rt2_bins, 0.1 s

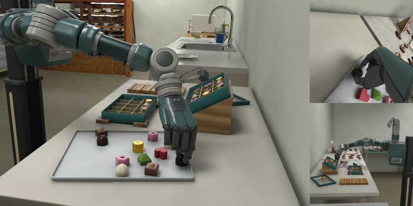R 765 -303 29, 0 0 -100, 71 -71 0, 12, tips 15 28 125, 16 64 126, 7 44 72, -10 41 63, -21 39 57. Base. Camera 992 -927 352, -42 86 -29, 90 44 3

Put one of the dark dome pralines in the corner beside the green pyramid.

0 128 128 132 128 128 128 255 128 128 128 128 128 128 128 128 127 128 128 128 128 129 127 128 128 128
